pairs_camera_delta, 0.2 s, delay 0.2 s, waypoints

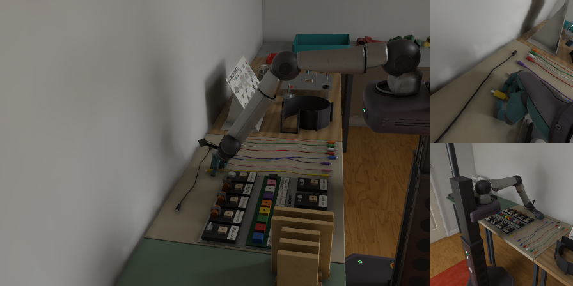R -13 124 1707, -28 85 44, 0 -46 89, 12, tips 17 28 106, 17 67 108, 6 44 74, -10 40 66, -22 39 60. Base. Camera 885, -6 -89 -46

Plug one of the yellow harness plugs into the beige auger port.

position x=+0 y=+0 z=+0 rotation rx=+0.0 ry=+0.2 rz=+0.5 grip=-7 thumb thumb_x=+0 thumb_y=+5 thumb_z=+0 index index_x=+0 index_y=-5 index_z=+0 middle middle_x=+0 middle_y=+0 middle_z=+0 ring ring_x=+0 ring_y=+0 ring_z=-1 little little_x=+1 little_y=+0 little_z=-1 | base forward=+0 left=+0 turn_left=+0.0
